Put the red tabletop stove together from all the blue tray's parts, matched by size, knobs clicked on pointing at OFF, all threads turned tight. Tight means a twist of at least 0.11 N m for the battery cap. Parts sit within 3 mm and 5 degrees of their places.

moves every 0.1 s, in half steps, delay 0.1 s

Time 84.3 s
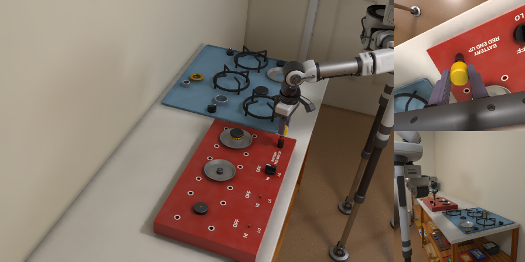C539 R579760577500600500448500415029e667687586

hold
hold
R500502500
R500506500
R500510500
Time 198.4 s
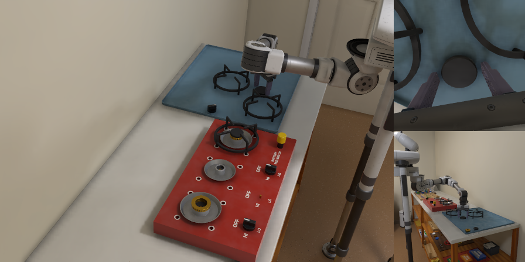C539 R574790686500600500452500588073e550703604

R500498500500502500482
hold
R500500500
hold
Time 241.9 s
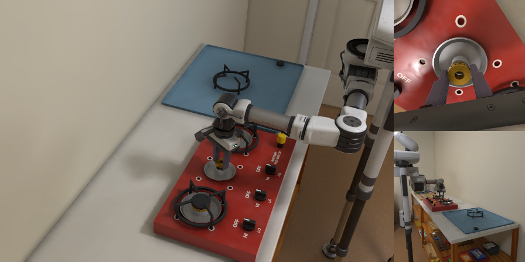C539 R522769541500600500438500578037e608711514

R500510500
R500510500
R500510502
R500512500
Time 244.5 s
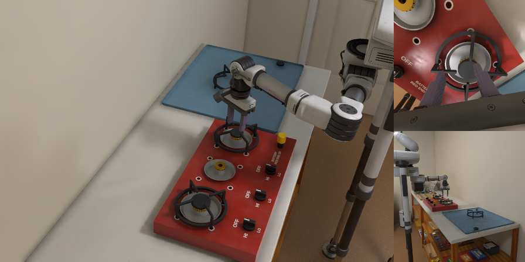C539 R538757582500600500435500576049e601702518

R544518609500498500500e447506527
R544518609500496500500
R546518608
R546516608502498500500
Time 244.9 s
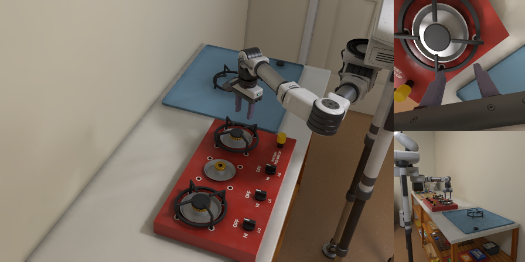C539 R547760604500600499434501575049e588702525

R547516610502498500500
R544516609500496500500
R544518609e422504578
R544518609502498500500
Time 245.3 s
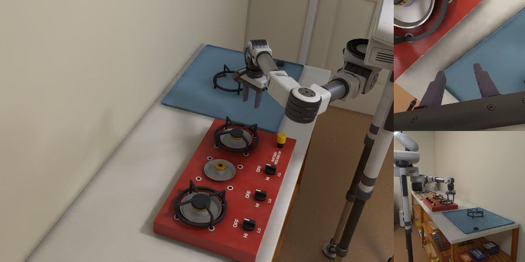C539 R556763626500600499432501573049e573701539

R546518608502498500500
R544516609502496500500
R545516611
R545516611500496500500
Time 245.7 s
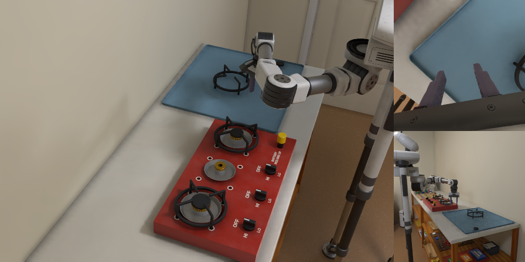C539 R565767648500600500431500572049e559702559

R546516608e453510624
R544516609
R544518609502498500500
R545516611502496500500
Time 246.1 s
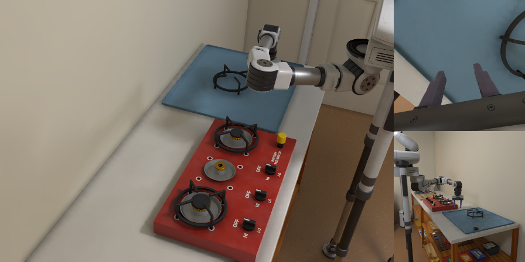C539 R573770670500600499430501571049e551704584

R547516610
R547516610
R544516609502498501500
R544516609502496501500e515520618
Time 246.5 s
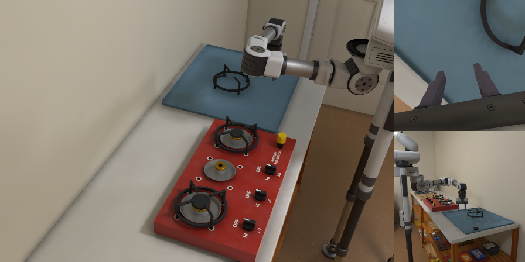C539 R582774693500600499428500570049e551705609

R544516609
R546516608500498500500
R544516609500498500500
R547516610502496500500
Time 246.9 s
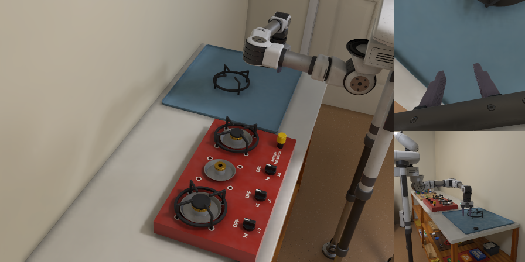C539 R591777715500600499427501568049e557709633

R545516611
R544516607502498500500
R540516601
R535514586500498500500
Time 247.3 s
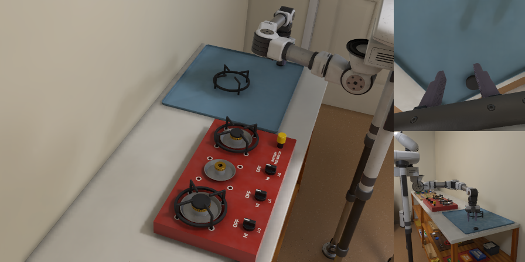C539 R600780736500600499426501567049e568712653

R525510564
R515504538
hold
R501500504
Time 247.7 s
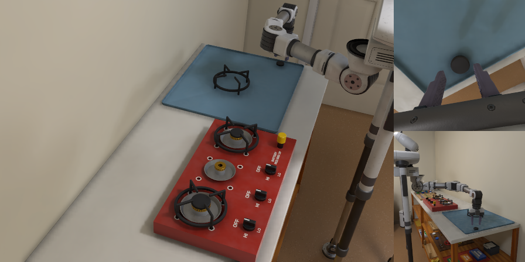C539 R604782745500600499425501566049e575713661

hold
hold
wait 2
R498520499
R498538499
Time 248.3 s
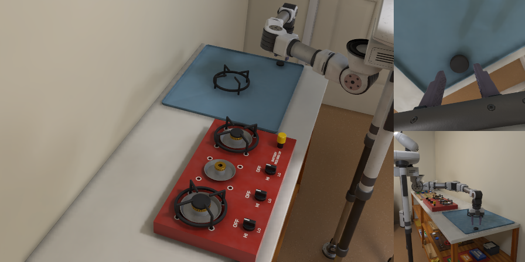C539 R603783745500600500425500566049e575714661

R498544499
R498534500
R500520500
hold
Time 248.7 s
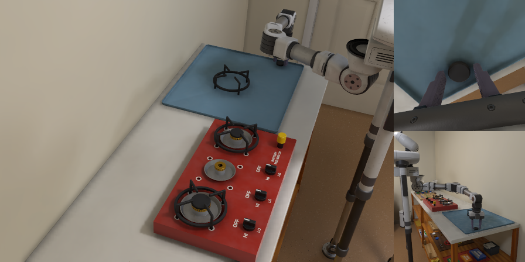C539 R603790745500600499425500566049e575717661

R500500500
R500498500500500500484
hold
R500500500
hold
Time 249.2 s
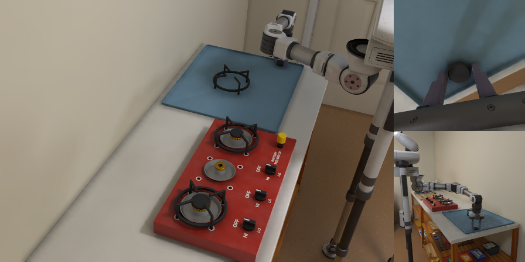C539 R603790745500600499425500566037e575717661

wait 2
R500498498
R499484496
R495470489
R486464468
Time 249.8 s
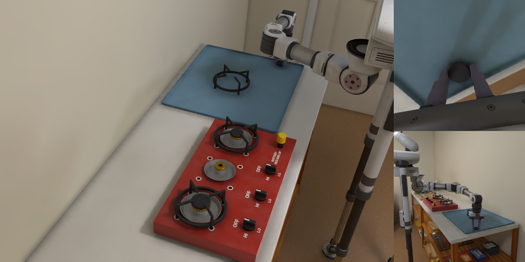C539 R603788745500600499425500566037e574716660

R476470442
R464474416
R458474399500500500500e435488406
R456474391e439486397
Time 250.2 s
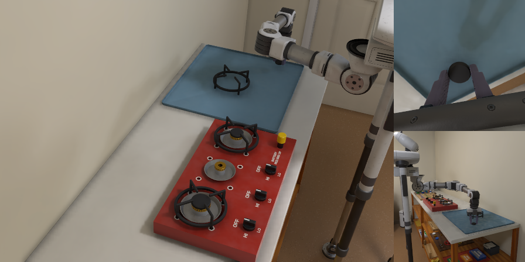C539 R598782732500600500425500566037e563712646

R455478389
R455482387
R453478388
R455480387
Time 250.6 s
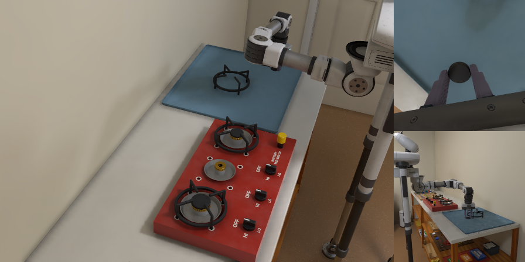C539 R589778710500600500425500566037e554708624

R453480390
R453480390
R453480388
R455482387e499490375
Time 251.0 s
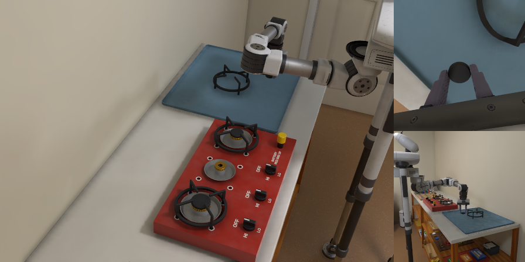C539 R580774687500600500425500566037e550704600

R455482389e508496377
R454482392
R453482390
R453480390
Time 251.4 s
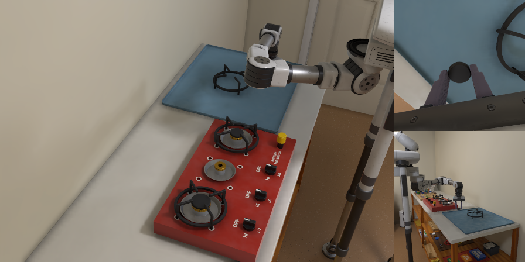C539 R571770665500600500425500566037e554703574

R455480389
R455482389
R453480390
R455480389e568500398
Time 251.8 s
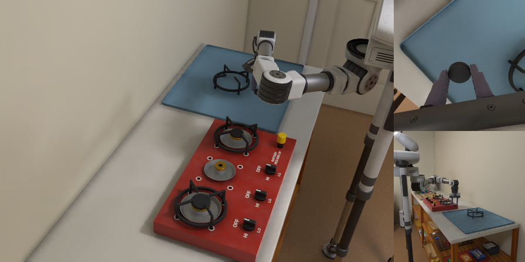C539 R562766643500600500425500566037e565701550

R455480389
R453482390
R453482390
R453480390
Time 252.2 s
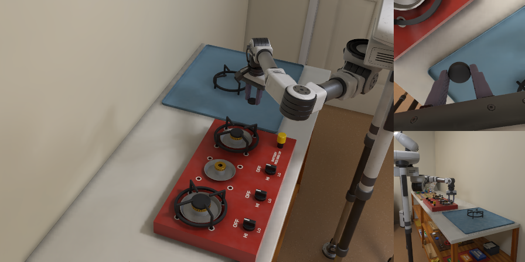C539 R553762620500600500425500566037e580701532

R455480389
R453480390e569504451
R453482390e564504458
R454482392e558502466
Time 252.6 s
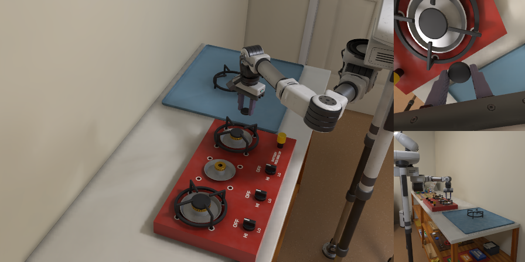C539 R545758598500600500425500566037e595702521

R455482389e553504471
R455480389
R453482390
R453486390
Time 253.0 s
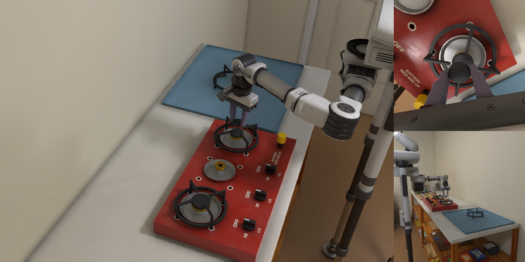C539 R536755576500600501425500566037e604702516

R453494390
R453506390
R455518396
R463536412
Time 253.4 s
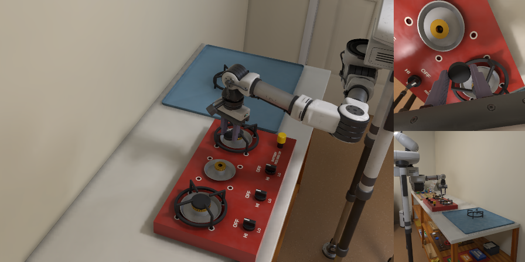C539 R527754553500600500425500566037e608703515

R472550435
R483554461
R492546481
R497528497
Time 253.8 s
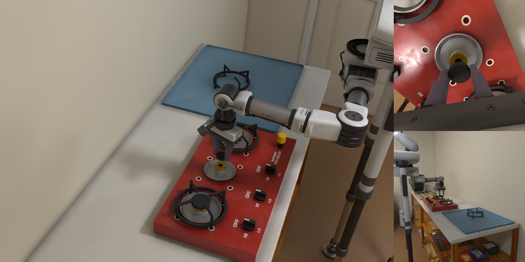C539 R522764541500600500425500566037e608708514

hold
hold
hold
R500500500
R500504500
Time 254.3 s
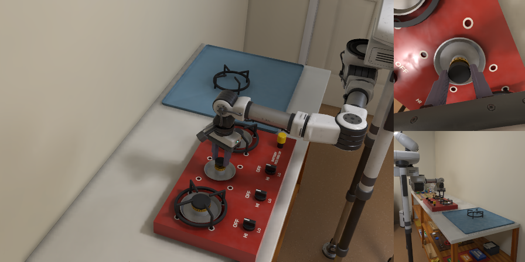C539 R522766541500600500425500566037e608709514

R500508502
R500510502
R500508500
R500508500
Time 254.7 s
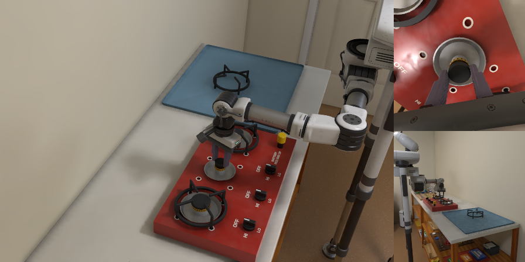C539 R522768541500600500425500566037e608710514

R500508500
R500508500
R500506500
R500504500
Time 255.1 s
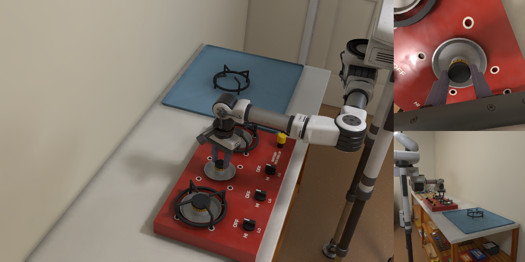C539 R522769541500600500425500566037e608710514

hold
hold
R500502500500500500511
hold
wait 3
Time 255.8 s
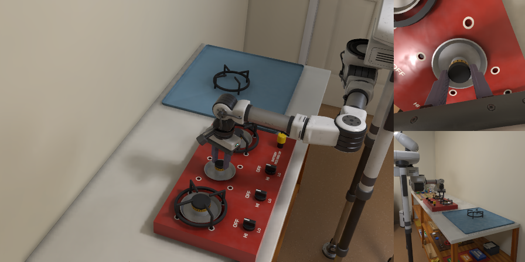C539 R522769541500600500425500566045e608711514

hold
R500488502
R501470504500502500500
R503456520500504500473e493482504
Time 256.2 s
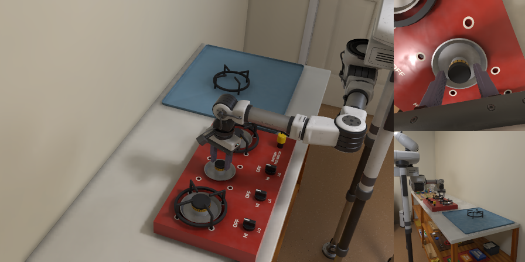C539 R522768541500600500425500566048e608709514

R504452544500504500500e487480507
R505458575500506500500e476482512
R507468599500508500500e467482516
R511478615500510500500e458486520
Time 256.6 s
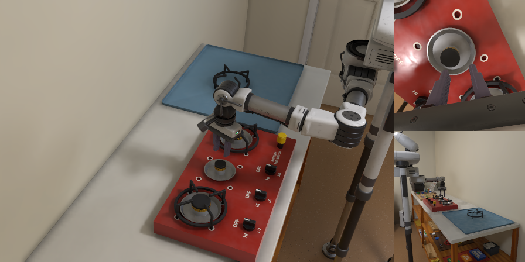C539 R523759552500600500428500569021e604706516

R511490619500510500500e454490523
R510498621500510500500e445498529
R510504621500510500500
R510504621502512500500
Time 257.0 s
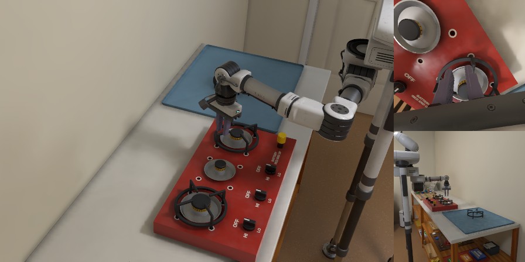C539 R524757576500600499432500574021e593704521

R510506619502512500500
R510506619500512500500
R510506621500510500500
R510504621500512500500
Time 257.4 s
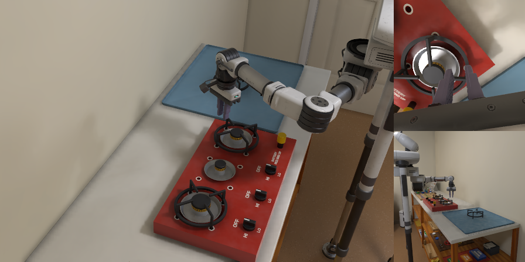C539 R526759600500600499439501579021e580703531

R510504619502512500500
R510506619502512500500
R508506619500512500500e437504581
R510506621500512500500e439506588
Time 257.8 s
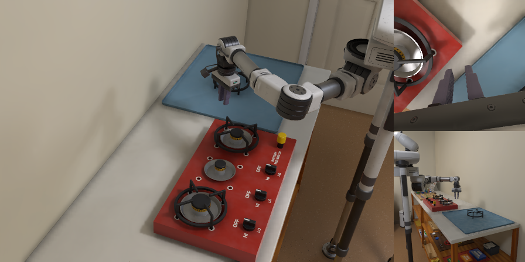C539 R528760624500600500445500584021e567703546

R510506621500512500500e444504593
R510506619502510500500e451502596
R510504619502510501500e456500601
R510506621500510502500e461502606
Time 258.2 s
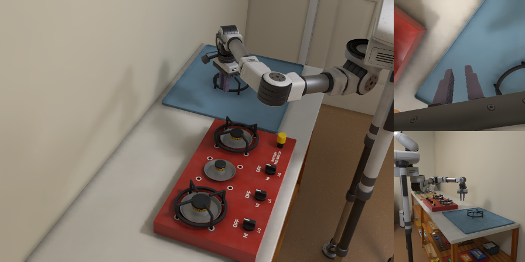C539 R529761648500600499452501588021e556703566

R510506621500512500500e468506606
R510510621502512500500
R510512619502510500500
R509520615500508502500
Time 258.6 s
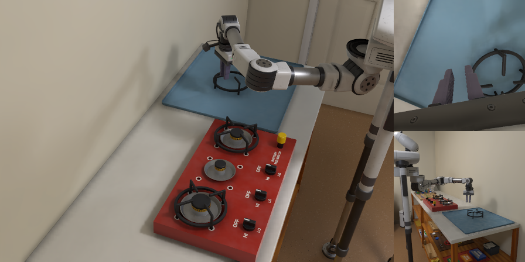C539 R531762672500600500459500591021e551705588

R507526609500508502500
R506532587500508500500
R505534556
R502526526502502501500
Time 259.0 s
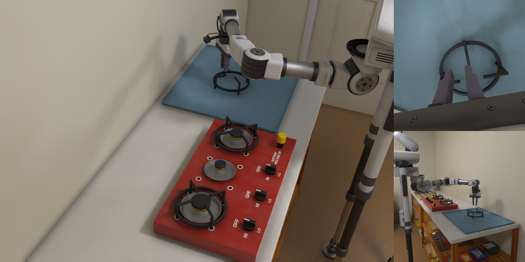C539 R532768692500600499464501593021e550708606

R500512508
hold
R500500500500500500500
hold
